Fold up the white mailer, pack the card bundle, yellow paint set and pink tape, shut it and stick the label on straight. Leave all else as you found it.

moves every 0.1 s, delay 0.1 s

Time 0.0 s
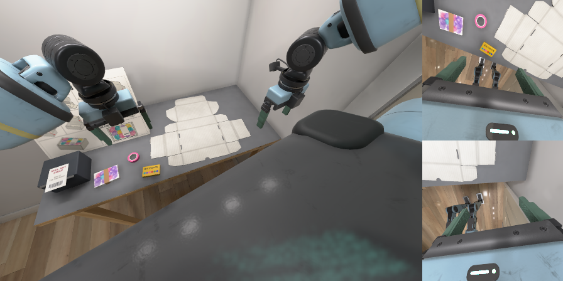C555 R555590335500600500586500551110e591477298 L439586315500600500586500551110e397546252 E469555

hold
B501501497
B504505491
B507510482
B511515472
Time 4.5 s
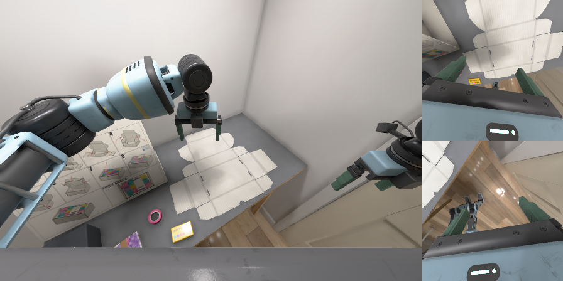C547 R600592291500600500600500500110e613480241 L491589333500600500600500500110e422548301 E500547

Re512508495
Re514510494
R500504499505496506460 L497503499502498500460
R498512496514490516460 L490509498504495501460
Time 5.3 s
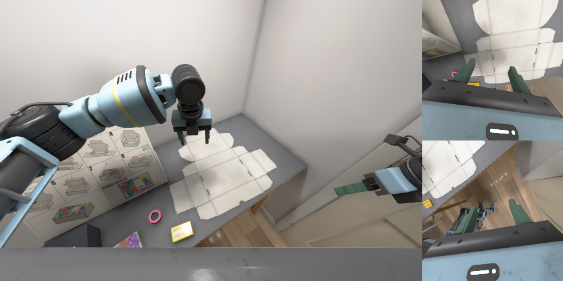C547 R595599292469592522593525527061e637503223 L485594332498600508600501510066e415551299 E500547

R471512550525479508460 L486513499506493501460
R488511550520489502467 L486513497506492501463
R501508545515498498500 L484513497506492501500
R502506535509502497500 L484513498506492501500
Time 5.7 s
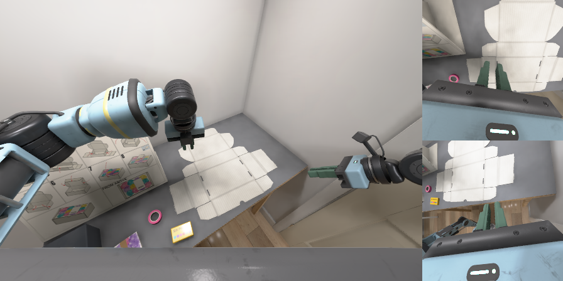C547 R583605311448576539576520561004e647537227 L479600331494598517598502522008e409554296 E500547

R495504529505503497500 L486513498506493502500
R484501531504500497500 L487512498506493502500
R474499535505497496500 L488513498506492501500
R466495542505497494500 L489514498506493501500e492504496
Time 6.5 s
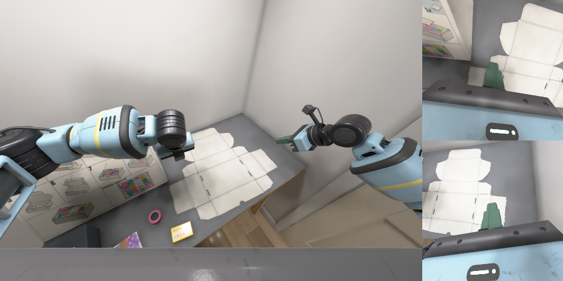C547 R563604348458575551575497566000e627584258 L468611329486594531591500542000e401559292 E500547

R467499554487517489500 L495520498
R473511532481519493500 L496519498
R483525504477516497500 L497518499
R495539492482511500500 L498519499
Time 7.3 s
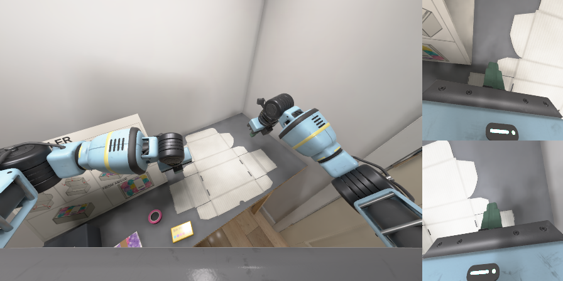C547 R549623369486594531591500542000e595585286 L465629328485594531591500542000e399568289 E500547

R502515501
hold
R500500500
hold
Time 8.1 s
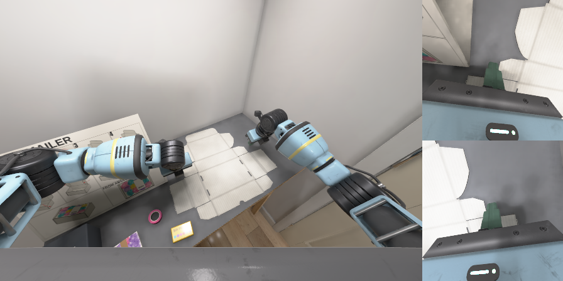C547 R549635368485594531591500542000e594590283 L464635328485594531590500543000e400572288 E500547

R499511499 L501511500
L500507500
hold
hold
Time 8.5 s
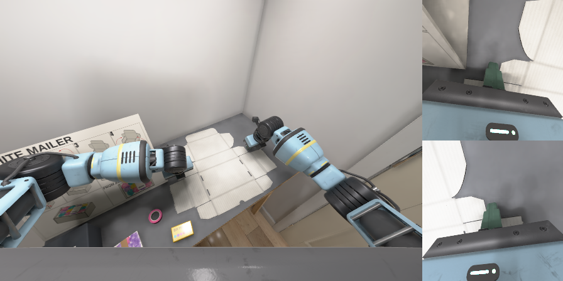C547 R548642367485594531590500543000e593592283 L465641329485594532590500543000e401574288 E500547

R496502500 L505504501
R492501499 L509501502
R491501498 L510501502500500499500
R493500499500499501500 L507500502
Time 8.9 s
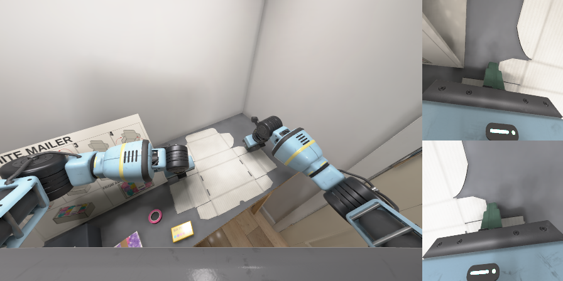C547 R546642366486594531591500542000e592592282 L466641329484594531590501543000e403574288 E500547

R496497499 L504497502
R496493499 L503494502
R496490499 L504490502e500492503
R495489498 L505488501
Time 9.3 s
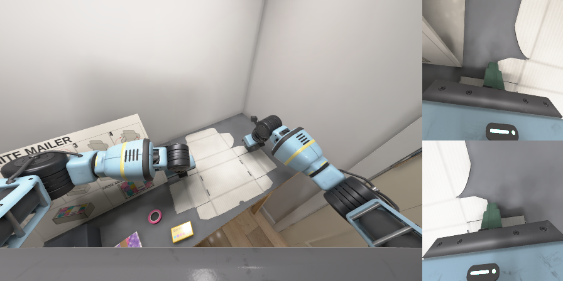C547 R546640366486594531590499543000e592592282 L467640329484594531590501543000e403574289 E500547

R494490498 L506489502
R495492499 L505491501
R503499502 L497498498
R510507505 L490506495
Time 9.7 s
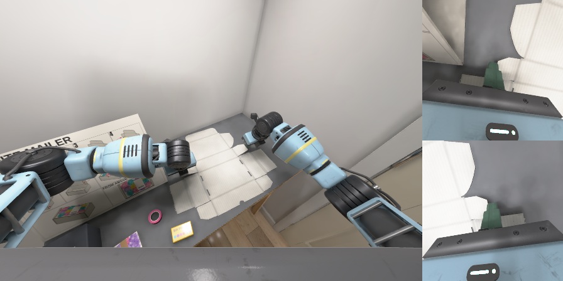C547 R545637366486594531590500543000e593591283 L468636329484594531590501543000e404571290 E500547

R510512505 L490512495
R503513502 L497513498
R498509498 L502509501
R495503497 L505503502
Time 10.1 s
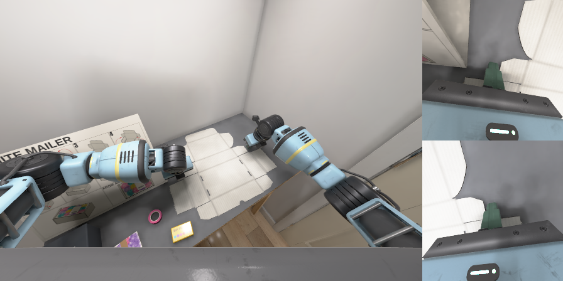C547 R548642367485594531590500543000e592592282 L465641328485594531590500543000e401573288 E500547

R493500497 L506500503
R493499497 L505500502
R495495498498499503500 L503500501
R494491498497497507500
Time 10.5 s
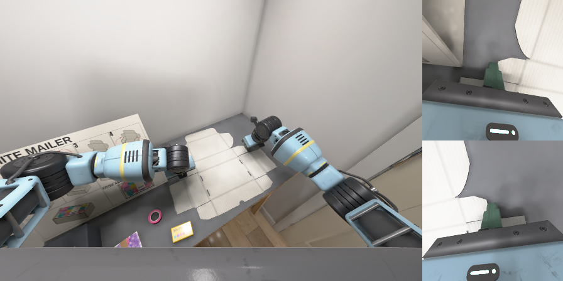C547 R546641366485594531590500543000e592593282 L467641329485594531590501543000e403574288 E500547

R493489498496496509500
R491489496495495510500
R489488496495495511500
R487490495495496511500
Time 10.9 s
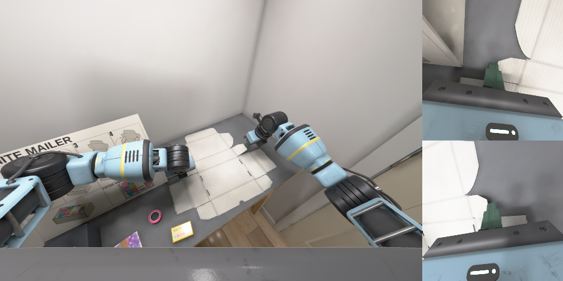C547 R544636365472593524587514547000e593591283 L467641329484594531590501543000e403574288 E500547

R484493493496496508500
R481496492498497505500
R479499490499499502500
R479503489500500498500
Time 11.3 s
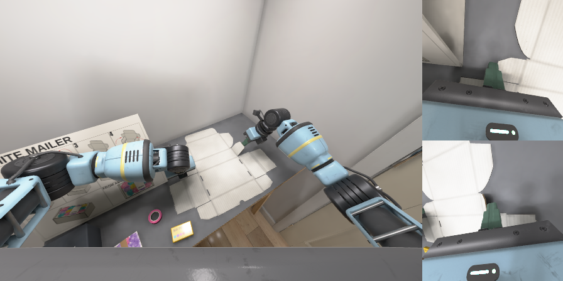C547 R538633363462591519583524550000e592591283 L467641329485594531590501543000e403574289 E500547

R483498490502502495500e500502499
R484500488503503494500
R484505489502502496500 L500500500
R483509491500500498500
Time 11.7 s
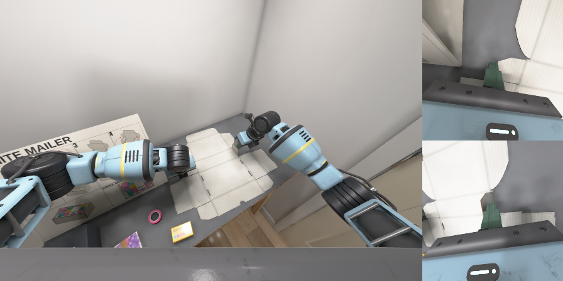C547 R531632358469592523586517548000e591593282 L467641329485594531590500543000e403574288 E500547

R485514493
R488517494
R493516496 L501500501
R496513498 L503499502
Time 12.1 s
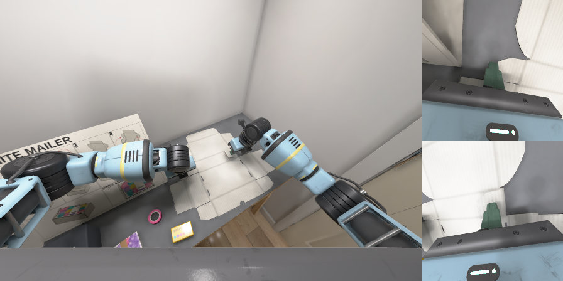C547 R525639355470593523586516548000e588596281 L467641329485594531590500543000e403574288 E500547

R498509499 L504495502501501497500
L504491502503503493500
L506489503504504491500e485494495
L508489504505504490500e485494494
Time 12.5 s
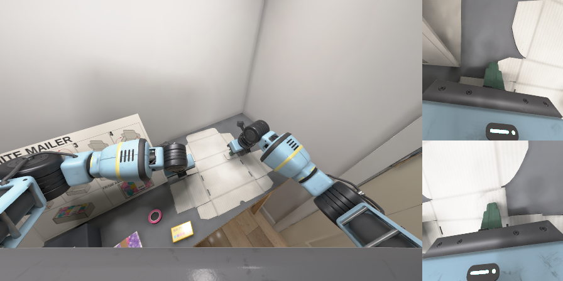C547 R524640355470592523586516548000e587597281 L468639330490594533591496541000e401574288 E500547

L510488505505504489500
L512489506505505489500
R498507499 L515492507504504492500
L518495508502502495500
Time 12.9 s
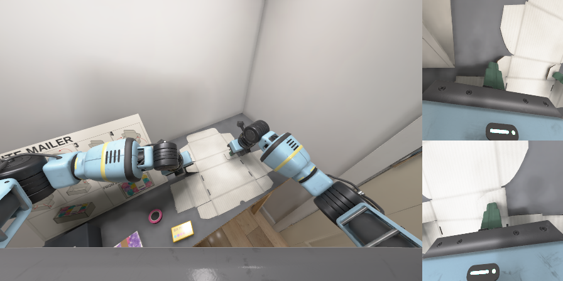C547 R525640355470593524586515548000e587597281 L471633331506591540591478535000e396572285 E500547

L521498510
L521502510499500502500
L519499507498498505500
L519500504497497506500
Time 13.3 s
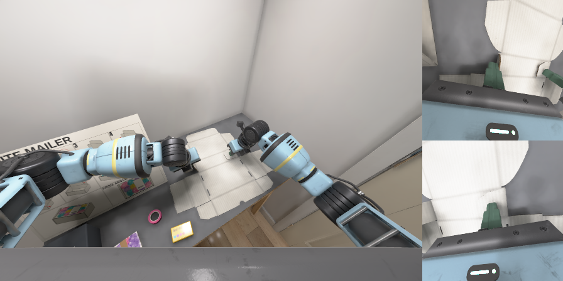C547 R524640355470592523586516548000e587597281 L479632335506591540591478535000e401573288 E500547

L519504506498498504500e526499512
L518509508
L514514508
L511516506
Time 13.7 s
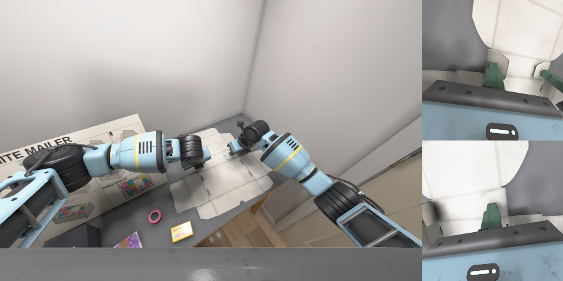C547 R524640355470592523586516548000e587597281 L486633337501592538591484537000e412573293 E500547

L507516504
L504514503
L501509502
R499504499 L500503501
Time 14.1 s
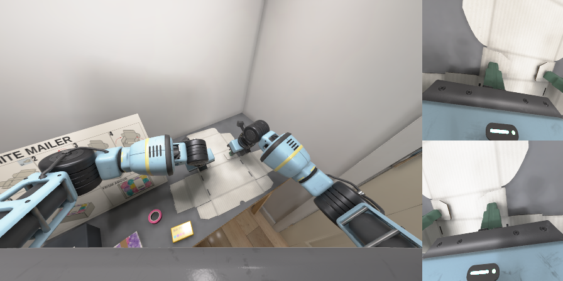C547 R524640355470592524586516548000e587597281 L490639339501592538591484537000e417576293 E500547

R499492499 L500485501
R499477499 L500465501499500500536e495480506
R500465500 L497457501497500499500
R502466498 L495466500493500499500
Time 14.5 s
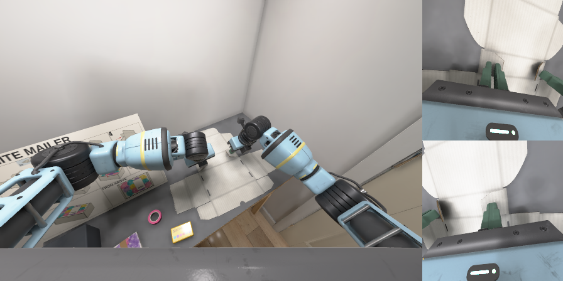C547 R524633354470593523586516548000e588595281 L490629338501593537591484537015e416572294 E500547

R507473491501500501500 L492482502486500498500
R511478484503500503500 L489494504480500498500
R514486478503499503500 L488501503477499497500
R515491476503499503500 L489502503477499497500
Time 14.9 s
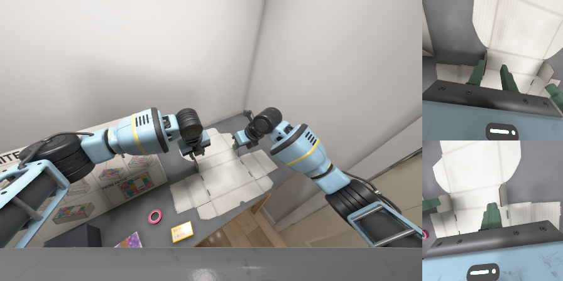C547 R527622349467591526586517548000e593593281 L485623339504599514591491541036e415567295 E500547

R516492476504499503500 L487502503477500497500
R514493477503499503500 L489501502479500497500
R509496486 L493501501487499498500
R503500495500500501500
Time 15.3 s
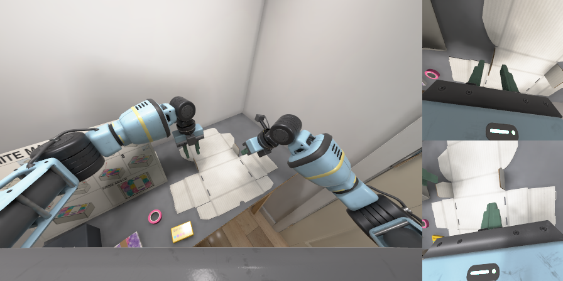C547 R534618339463588530584518550000e604596272 L481623341509598482590500543036e419567297 E500547

hold
hold
R488512494491500498500 L501515498501501499500
R478525488482500496500 L503529495502501497500e497513496
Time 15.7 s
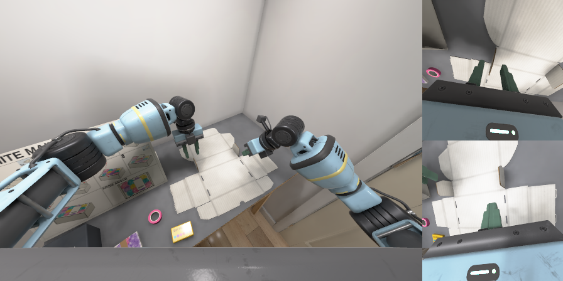C547 R534619339463589528585519550000e606596271 L480624341509598481590500543036e420567297 E500547

R476530488482499495500 L503534494502501497500e496515494
R482528491486499496500 L503528495502501497464e498513495
R490532493491500498500 L503517496
R497535497
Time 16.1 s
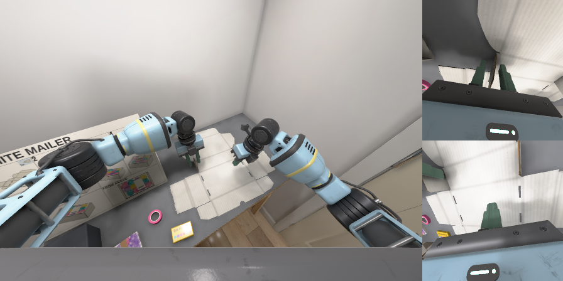C547 R525632334469595505586525545000e595597276 L482637338513598483591495542022e419573295 E500547

R499529499
R500518500 L500500500502500501500
R500508500 L501496498513500506500
L502492496524500511500
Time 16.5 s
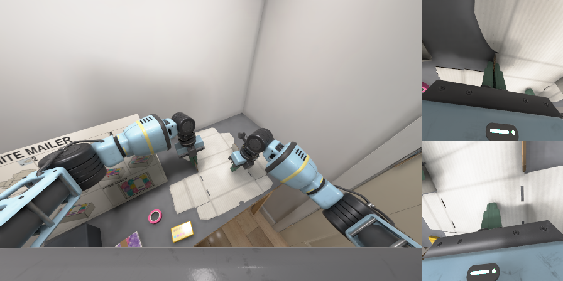C547 R524641334469595504586526545000e592601275 L482637338511599488591495541002e419574295 E500547

R500506500 L503492494529500513500
L503493493530500514500
L504494491530500514500
L504496491530500514500
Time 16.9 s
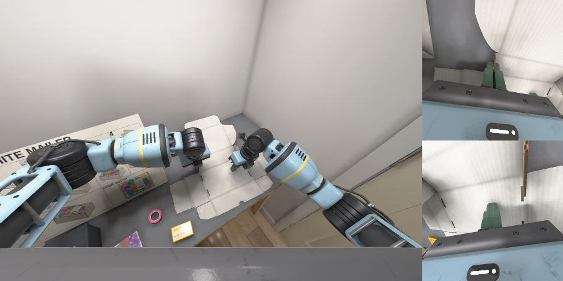C547 R524641334469595505586526545000e592601275 L483633335491594532592495539002e415571295 E500547

L505497490529500514500e522504505
L505499490529500514500e529507504
L505501490529500514500e533512501
L505502490527500513500e534514498
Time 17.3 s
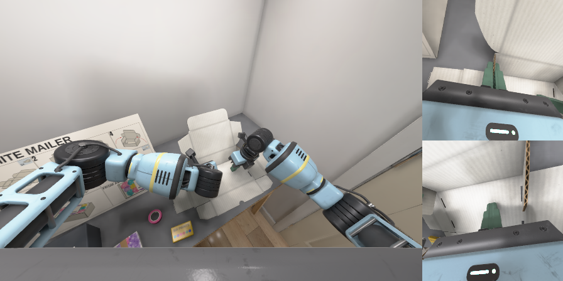C547 R524641334469595505586526545000e592601275 L486631331473565571593497537002e424573296 E500547

L503502494516500508500
L501502498503500502500
L499502503493500497500
L498503505486500494500
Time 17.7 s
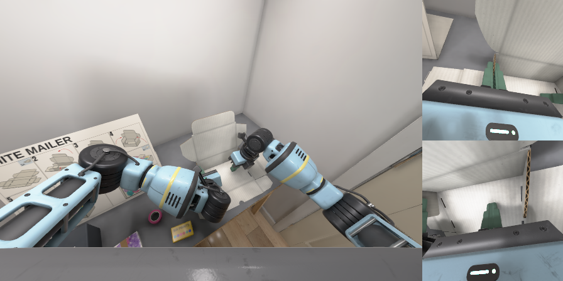C547 R524641334469595505586526545000e592601275 L486631329469548582593498537002e433576296 E500547

L497503506484500493500
L497503506483500493500e482492501
L498504506483499493500e483492501
L498504506483499493500
